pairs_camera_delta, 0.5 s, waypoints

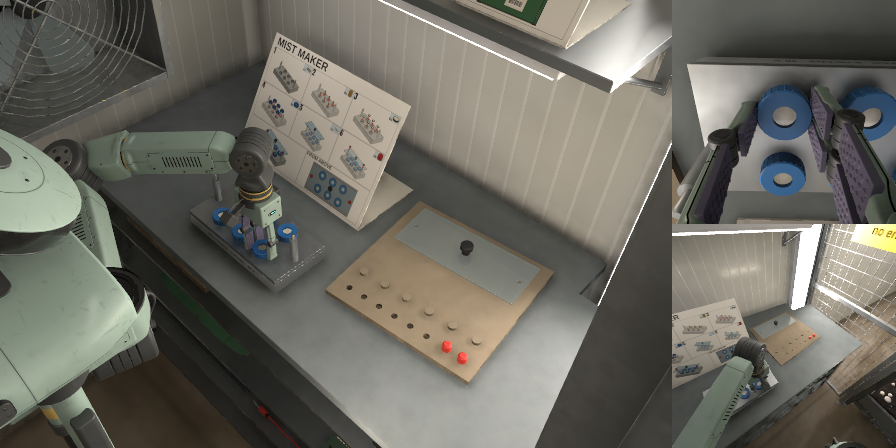R -152 43 1378, 0 70 71, -71 -50 50, 42. Camera 1074, 0 -70 -71

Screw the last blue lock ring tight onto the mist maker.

position x=+0 y=+0 z=+0 rotation rx=+0.3 ry=+7.0 rz=+7.1 grip=+15
